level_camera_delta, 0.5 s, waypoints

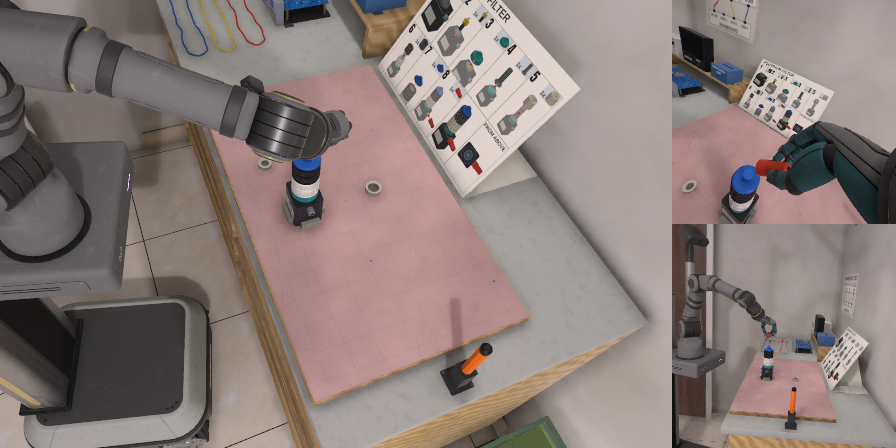R 23 591 530, -21 90 37, 87 0 49, 9, tips 13 28 104, 18 50 105, 4 50 105. Camera 856, 8 84 54, 100 -9 0

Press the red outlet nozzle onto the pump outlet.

R520641461554514526491t500513495i499492497m500494497
